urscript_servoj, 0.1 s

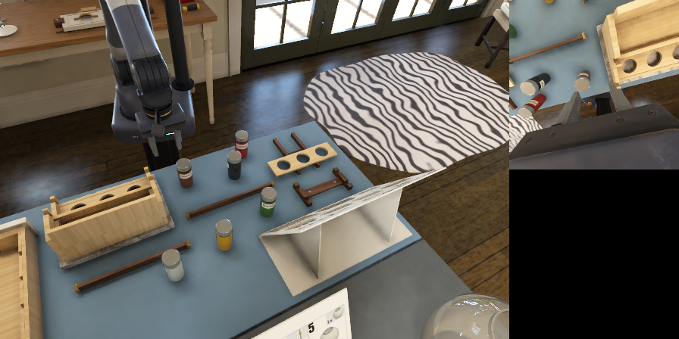R joints -15 17 101 0 62 0, 411 93 197, 0 0 -100, 26 -96 0, 54. Torso joints 542. Base. Camera 1051 166 820, -63 18 -75, 21 98 5
servoj([-0.2592, 0.2998, 1.7551, -0.0049, 1.0856, -0.0054])
rq_move(131)
set_torso([0.542])
set_base([0.000, 0.000, 0.0000])

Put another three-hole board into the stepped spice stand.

servoj([-0.4239, 0.3350, 1.7246, 0.0044, 1.0822, 0.1551])
